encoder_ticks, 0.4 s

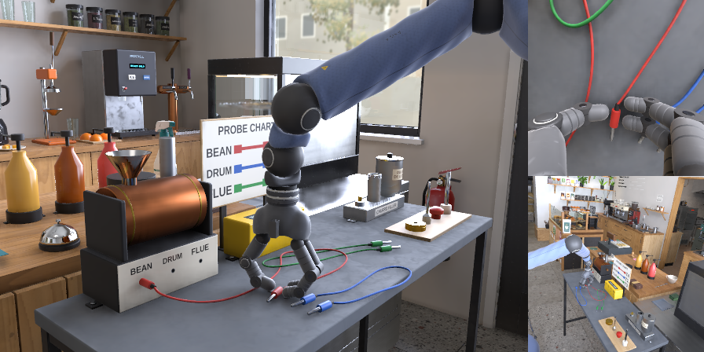R joints 122 17 -126 106 -57 22 -34, 737 -28 4, 0 1 -100, -87 -49 -1, 20, tips 0 -22 158, 15 21 160, -15 21 160. Torso joints 566. Base. Camera 87 552 397, 76 -63 -19, -64 -77 1
3432,2244,609,3255,1405,2296,1666,20,0,-22,158,15,21,160,-15,21,160,566,0,0,2048

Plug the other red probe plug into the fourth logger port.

3429,2246,608,3256,1407,2289,1665,20,0,-22,158,15,21,160,-15,21,160,566,0,0,2048
